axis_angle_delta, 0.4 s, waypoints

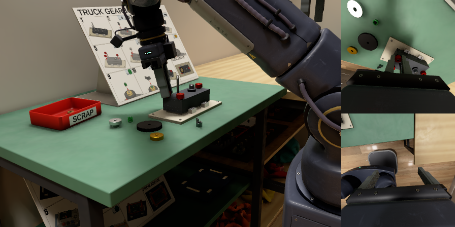R 267 -277 217, 0 0 -100, 0 -100 0, 110. L 489 86 63, -16 -13 -98, 42 -91 5, 18. Camera -22 703 263, 60 -74 -31, -78 -62 -3

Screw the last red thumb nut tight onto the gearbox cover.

right position: 0.0 0.0 0.0; rotation: -0.61 -0.78 0.15 0.1
left position: 0.0 0.0 0.1; rotation: 0.14 0.12 0.98 15.7; gripper: 0.9
